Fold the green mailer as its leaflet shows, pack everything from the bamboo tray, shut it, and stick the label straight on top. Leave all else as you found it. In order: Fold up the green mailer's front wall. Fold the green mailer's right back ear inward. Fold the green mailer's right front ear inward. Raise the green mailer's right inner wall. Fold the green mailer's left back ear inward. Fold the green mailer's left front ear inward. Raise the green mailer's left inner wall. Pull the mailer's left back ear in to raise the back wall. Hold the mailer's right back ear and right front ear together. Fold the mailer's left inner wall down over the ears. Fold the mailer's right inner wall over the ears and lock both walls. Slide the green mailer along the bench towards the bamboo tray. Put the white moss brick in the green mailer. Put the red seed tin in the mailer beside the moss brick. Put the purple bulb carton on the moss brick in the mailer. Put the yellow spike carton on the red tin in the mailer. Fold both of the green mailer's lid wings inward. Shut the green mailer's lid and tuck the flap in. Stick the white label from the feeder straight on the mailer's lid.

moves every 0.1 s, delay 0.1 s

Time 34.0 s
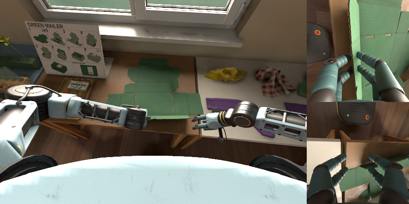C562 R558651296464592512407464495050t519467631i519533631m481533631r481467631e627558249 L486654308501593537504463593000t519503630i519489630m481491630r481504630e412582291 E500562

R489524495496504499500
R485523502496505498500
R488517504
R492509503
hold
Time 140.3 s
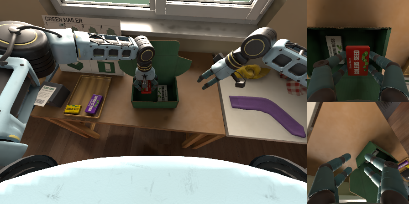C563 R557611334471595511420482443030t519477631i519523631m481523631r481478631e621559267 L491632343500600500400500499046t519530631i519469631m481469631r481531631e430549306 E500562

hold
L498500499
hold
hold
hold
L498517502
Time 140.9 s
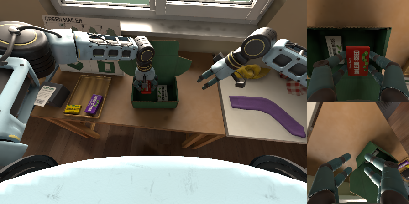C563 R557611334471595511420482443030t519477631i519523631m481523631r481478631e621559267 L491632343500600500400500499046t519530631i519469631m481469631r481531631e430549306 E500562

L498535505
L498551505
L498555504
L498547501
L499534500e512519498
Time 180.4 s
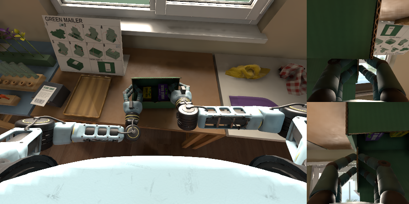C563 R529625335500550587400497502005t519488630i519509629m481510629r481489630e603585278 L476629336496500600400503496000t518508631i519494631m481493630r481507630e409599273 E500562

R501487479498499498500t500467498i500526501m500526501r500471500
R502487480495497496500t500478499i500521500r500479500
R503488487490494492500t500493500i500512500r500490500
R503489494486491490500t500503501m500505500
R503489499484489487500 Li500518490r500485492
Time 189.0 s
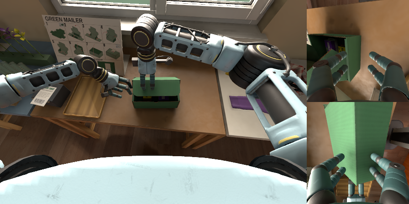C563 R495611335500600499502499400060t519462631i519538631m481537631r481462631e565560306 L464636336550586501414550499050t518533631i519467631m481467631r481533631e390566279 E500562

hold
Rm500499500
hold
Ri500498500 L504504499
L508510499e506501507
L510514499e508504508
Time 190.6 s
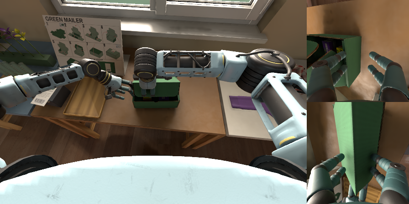C562 R495621335499592538501538408059t519462631i519537630m481538631r481461631e571564305 L466640337551586502414551499051t518533631i519466631m481466631r481533631e392568281 E500562

R501521498507500500500i500500501 Li500503500m500502501
R501522499498500500500m500499500r500501500
R501524499490500500500
R501521500489500500500t500506500i500493499m500494499r500509500
R501512501492500500500t500507500i500488499m500489499r500510500 Lm500502500
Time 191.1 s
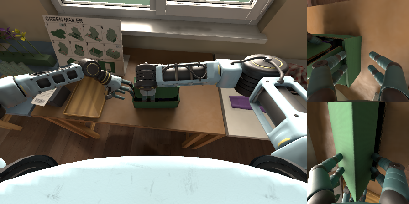C562 R495629334500593537501537407061t519461631i519538631m481538631r481461631e570567305 L467640337551586502414551499051t518533631i519466631m481466631r481533631e392568281 E500562

hold
Ri500491499
Li500503500
Rm500495499
Rt500501500i500498499m500498499r500503500
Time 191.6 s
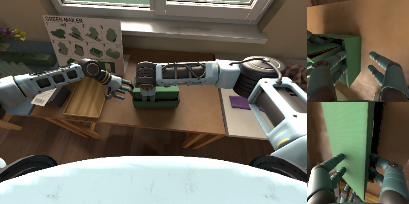C562 R495630334499594535502535406054t519463631i519533631m481533631r481463631e570568305 L467640337551586502414551499051t518533631i519466631m481466631r481533631e391568281 E500562

Ri500499500m500499500r500502500
R502501500496500500500t500499500i500501500m500501500r500500501 Li500504501
R502500497489500500500 Lm500503500
R502501494483500500500r500499500
R501503490480500500500t500500501i500499500m500499500
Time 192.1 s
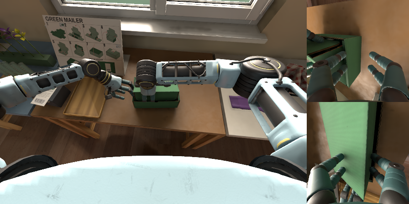C562 R495630333499596527502527404060t519460631i519536631m481537631r481460631e570568304 L467640337551586502414551499051t518533631i519466632m481467631r481533631e392568281 E500562

R501506489480500500500
R501509489482500500500t500505500i500495500m500495500r500507500
R501511490485500500500t500508499i500492499m500492499r500512499 L499497498501500502500i500505500
R501513492488500500500t500509499i500491499m500491499r500513499 L495486498503498503500
R501513494491500500500t500509499i500492499m500492499r500514499 L492478497506497505500
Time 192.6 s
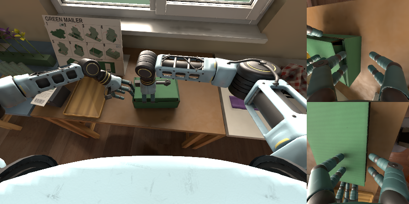C563 R495633329500600505502505400049t519464630i519530630m481530630r481465630e568570303 L466639336550586502414550499049t518533631i519468632m481468631r481533631e391567280 E500562

Rt500505500i500498500m500498500r500508500 L492475495511494506500i500502499m500501500
R501495497t500501500i500503500m500502500r500502500e498495502 L493478492515493507500i500498499m500499500
R501473498t500497501i500506501m500505501r500497501 L495483490517492507500i500497500m500498500
R501462499i500507501m500507501r500494501 L495484490518492507500i500497500
R501469499t500494501i500509501m500510501r500491501 L496485490518492507500
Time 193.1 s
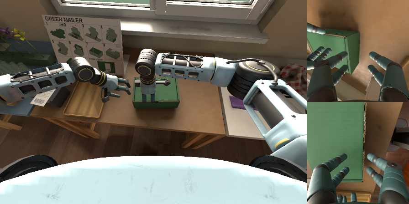C563 R495628328500600501502501400050t519466631i519532631m481531631r481468631e568568304 L462630334540588526409541499049t518533631i519468631m481468631r481533631e384562273 E500562

L497487492515493506500
Rm500505500
hold
hold
hold
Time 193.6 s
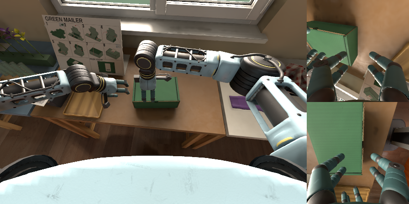C563 R495625328500600500502500400059t519462631i519537631m481538631r481462631e568566304 L461628333534586537407538499050t518533631i519467631m481467631r481533631e382561269 E500562

hold
R501499499
L500499498501499500500
hold
hold
L501499499
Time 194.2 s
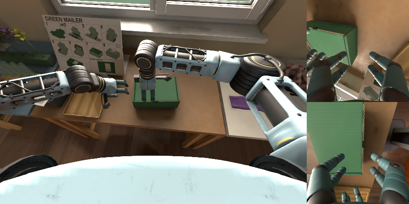C563 R495625328500600500502500400059t519462631i519538631m481538631r481462631e568566305 L461628333534586538407538498050t518533631i519467631m481467631r481533631e382561269 E500562

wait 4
R502499499 L502499499
hold
hold
hold
R501500499
hold
hold
R505498511501500500500t500512500i500488500m500488500r500512500 L489504492507504504500t500488500i500512500m500512500r500488500
R509496524502500500500 L478508485513507508500
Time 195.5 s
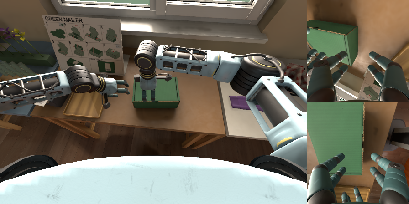C563 R495625328500600500502500400059t519462631i519537631m481538631r481462631e568566304 L461628333534586538407538498050t518533631i519467631m481467631r481533631e382561269 E500562

R512494534504500500500t500512500i500488500m500488500r500512500 L468510479518509511500t500494500i500505500m500505500r500495500
R512493537504500500500t500513500i500487500m500488500r500513500 L465510476519510512500t500491497i500515496m500515496r500485496
R513493538505500500500t500512500i500487500m500488500r500513500 L464509476519511513500t500497500i500503500m500503500r500497500
R513493539505500500500t500504499i500495499m500495499r500505499 L463508477519511513500t500489496i500517494m500518494r500482494
R514493539505500500500t500507498i500489497m500489497r500511497 L463506478518512514500t500502501i500499501m500499501r500501501
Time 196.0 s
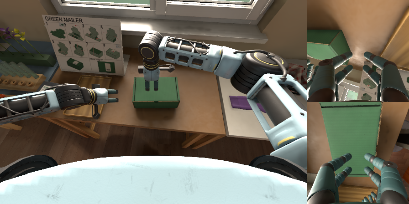C563 R500623342500600504502504400020t519483632i519519632m481520631r481481632e568564305 L448631325528579554404521518021t518519630i519482630m481482630r481518630e376558252 E500562

R513493539505500500500t500503499i500496499m500497499r500503499 L462504478517512515500t500502501i500496501m500496501r500503501
R513493539505500500500t500507499i500491498m500492498r500509498 L462502479516512516500i500492503
R513493539505500500500t500500501i500501501m500500501r500499501 L461500480516512517500
R513493539505500500500t500502499i500496499m500497499r500504499 L461498481515513518500
R512494536505500500500t500497501i500503502m500502502r500497502 L460496482513513518500
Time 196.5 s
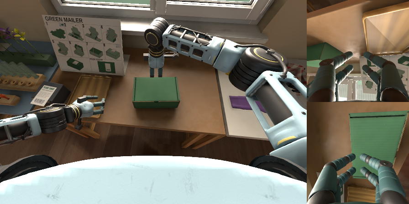C563 R504620358500599510502510401009t519487630i519512630m481513630r481488630e565562306 L432633317522570568407494536024t518520631i519480631m481480631r481519631e374550236 E500562

R509496526i500503501r500498501 L461493483512512519500
Rr500497501 L460490484510512520500e506480465
L460487486509512521500
R502499500 L460485488508511522500
L460486489508511522500
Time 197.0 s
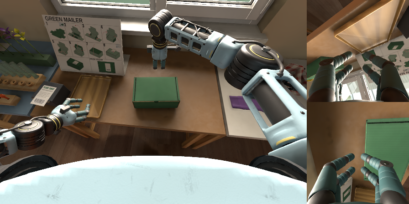C563 R507619367500599514502514401014t519485631i519515631m481515631r481485631e563561306 L414628311515564575422461549025t518520631i519480631m481480631r481520631e376541222 E500562

L459487491508511522500
L458490492508512522500
L456492493509512521500
R501499499 L454495494509512521500
L452498494510512520500
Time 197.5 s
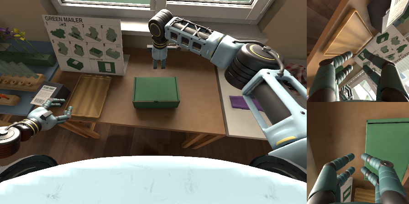C563 R507619367500599514502514401014t519485631i519515631m481515631r481485631e563561306 L398624308510560580444437554025t518520631i519480631m481480631r481520631e381540208 E500562

L451502495510512520500e535574447
L452506496510513519500
L453509499510514518500e534580481
L453511501511515517500e523566500
L451513503512515517500e511551514
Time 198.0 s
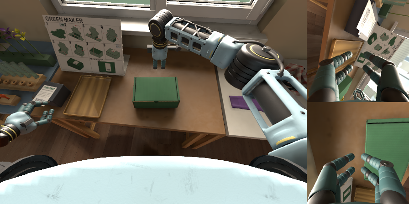C562 R507619367500599514502514401014t519485631i519515631m481515631r481485631e562561307 L376627308511550586476417551025t518520631i519480631m481479631r481520631e395570194 E500562

L450514503512515517500e500540525
L448515504513515517500e493534534
L449515504512514516500
L463511503509510512500
L479506501
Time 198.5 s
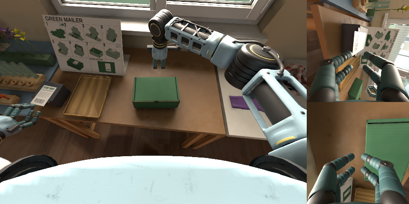C563 R507619367500599514502514401014t519485631i519515631m481515631r481485631e563561307 L358632309519539590503408539025t518520631i519480631m481479631r481520631e394585206 E500562

hold
hold
L501499498500500501500
hold
hold
